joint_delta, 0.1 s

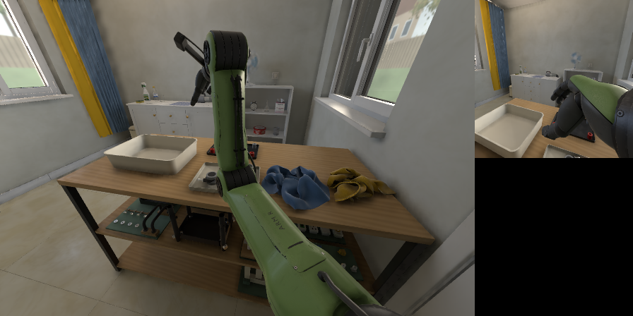R joints 84 12 96 -110 38, 635 -256 1134, 64 22 -73, 66 -64 39, 59, tips 15 10 124, 24 84 125, 6 84 125, -10 40 66. Torso joints 410. Base. Head -35 28. Camera 125 -52 1193, 73 -51 -47, -57 -82 0

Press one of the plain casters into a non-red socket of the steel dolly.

R424520518506551501t499500500i500500500m500500500r500500500
